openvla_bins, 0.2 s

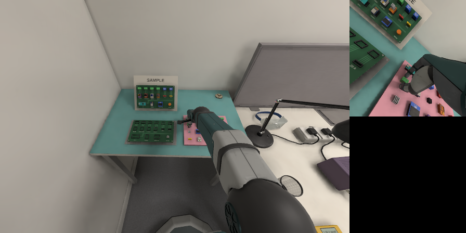R 84 43 727, -6 65 76, 2 -76 65, 10, tips 15 29 124, 15 64 125, 6 44 74. Base. Head 83 49. Camera 605, 0 -65 -76

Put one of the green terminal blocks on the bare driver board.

128 128 128 128 128 128 24 128 130 128 128 126 128 128 128 128 128 128 128 128 128
